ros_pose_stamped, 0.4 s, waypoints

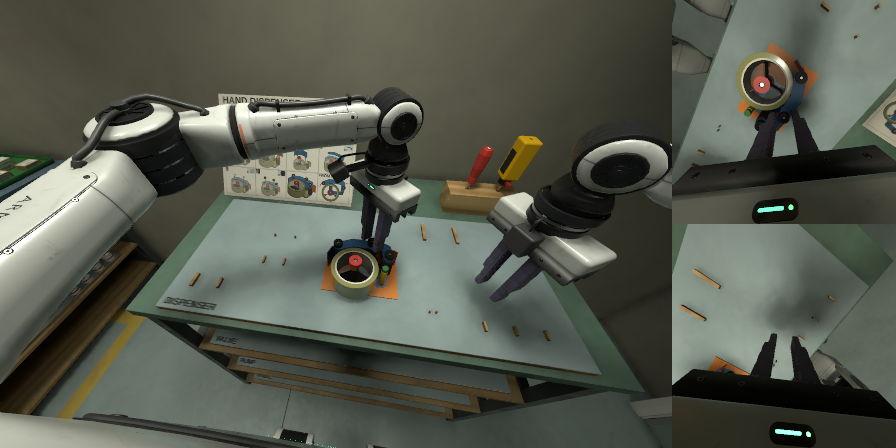R 394 -246 93, -1 0 -100, -91 -42 0, 27. L 478 -27 92, 0 0 -100, 77 63 0, 29. Base. Head 8 45. Camera 150 11 466, 70 9 -71, 13 -99 0
right_pose: {position: {x: 0.3942, y: -0.2458, z: 0.0926}, orientation: {x: 0.842, y: -0.540, z: -0.002, w: 0.002}}
right_gripper: {position: 0.0267}
left_pose: {position: {x: 0.4782, y: -0.0268, z: 0.0918}, orientation: {x: -0.427, y: -0.904, z: 0.001, w: 0.000}}
left_gripper: {position: 0.0288}
base: {forward: 0.0000, left: 0.0000, turn_left: 0.000}
head: {pan: 0.131, tilt: 0.793}

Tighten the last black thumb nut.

right_pose: {position: {x: 0.3944, y: -0.2457, z: 0.0925}, orientation: {x: 0.842, y: -0.540, z: -0.002, w: 0.002}}
left_pose: {position: {x: 0.4782, y: -0.0269, z: 0.0909}, orientation: {x: -0.103, y: -0.995, z: 0.001, w: 0.000}}
left_gripper: {position: 0.0339}
